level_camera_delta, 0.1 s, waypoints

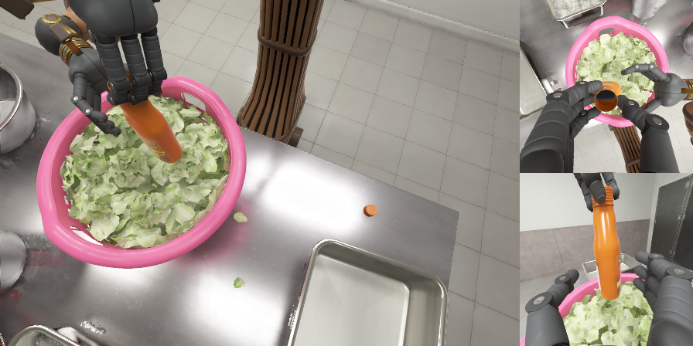R -222 400 282, 72 0 -69, -69 0 -72, 83, tips 0 -51 145, 23 50 146, 0 50 146, -23 50 146. L -176 289 241, -25 94 -22, -66 0 75, 29, tips 0 23 146, 23 -15 146, 0 -23 147, -23 -15 145. Camera 888, 3 93 36, 100 -3 0

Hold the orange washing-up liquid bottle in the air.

R526502473500499501492t500502500i500494500m500494500r500494500 L500499499500500500484t500494498i500500500m500510497r500500500
